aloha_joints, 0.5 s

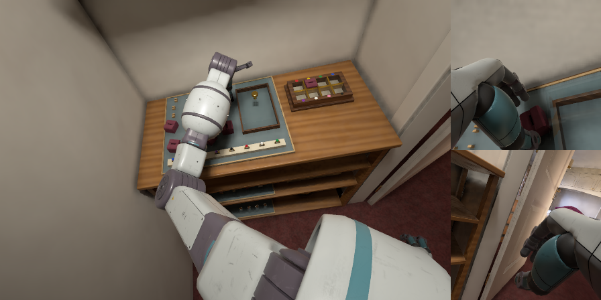R joints 1 28 -43 109 -72 -47 104, 428 -70 624, 56 13 -82, 83 -17 53, 30, tips 21 33 154, 30 83 155, 6 83 154. L joints 33 50 7 84 20 -75 46, 667 765 874, 3 3 -100, -58 -82 -4, 60, tips 21 -17 153, 30 -98 154, 6 -98 154. Torso joints 494. Base. Camera 61 249 1604, 38 40 -83, 51 -84 -18
[0.575, 0.871, 0.129, 1.471, 0.351, -1.313, 0.798, 0.50, 0.021, -0.017, 0.153, 0.030, -0.098, 0.154, 0.006, -0.098, 0.154, 0.015, 0.480, -0.756, 1.904, -1.253, -0.815, 1.809, 0.25, 0.021, 0.033, 0.154, 0.030, 0.083, 0.155, 0.006, 0.083, 0.154, 0.494, 0.000, 0.000, 0.000]

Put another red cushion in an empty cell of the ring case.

[0.573, 0.848, 0.116, 1.437, 0.321, -1.276, 0.812, 0.36, 0.022, -0.026, 0.153, 0.030, -0.088, 0.155, 0.006, -0.088, 0.154, 0.015, 0.480, -0.756, 1.904, -1.253, -0.815, 1.809, 0.25, 0.021, 0.033, 0.154, 0.030, 0.083, 0.155, 0.006, 0.083, 0.154, 0.494, 0.000, 0.000, 0.000]
